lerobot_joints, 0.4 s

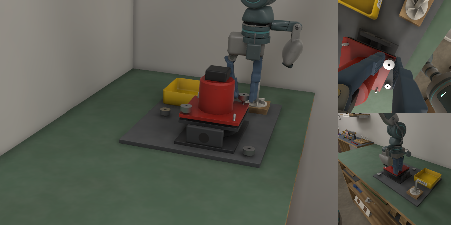R joints -3 35 112 0 34 -111, 536 26 94, 0 0 -100, -91 -41 0, 25. Torso joints 256. Camera 40 1086 488, 53 -77 -36, -82 -58 4
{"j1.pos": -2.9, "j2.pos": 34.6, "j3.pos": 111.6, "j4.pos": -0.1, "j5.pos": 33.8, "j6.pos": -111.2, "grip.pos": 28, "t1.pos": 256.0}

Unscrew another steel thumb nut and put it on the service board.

{"j1.pos": -2.6, "j2.pos": 32.2, "j3.pos": 111.7, "j4.pos": 0.2, "j5.pos": 35.9, "j6.pos": -110.9, "grip.pos": 1, "t1.pos": 256.0}
